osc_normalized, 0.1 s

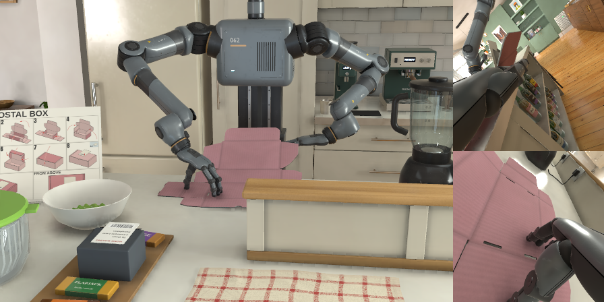R 546 -108 932, 3 3 -100, 31 95 4, 96, tips 17 -13 121, 29 102 125, 6 107 124, -18 107 121. L 235 175 933, 8 -38 -92, -17 91 -39, 27, tips 57 -103 74, 33 -140 100, 6 -153 101, -22 -142 100. Base. Camera 2123 258 1515, -95 -17 -27, -17 98 -2

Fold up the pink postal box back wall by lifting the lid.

[0.000, 0.000, 0.000, 0.000, 0.000, 0.000, -0.78, 0.000, 0.000, 0.000, 0.000, 0.000, 0.000, 0.000, 0.000, 0.000, 0.000, 0.000, 0.000, 0.078, 0.003, 0.105, 0.004, -0.002, -0.018, 0.44, 0.000, 0.000, 0.000, 0.000, 0.000, 0.000, 0.000, 0.000, 0.000, 0.000, -0.004, -0.010, 0.000, 0.000, 0.000]
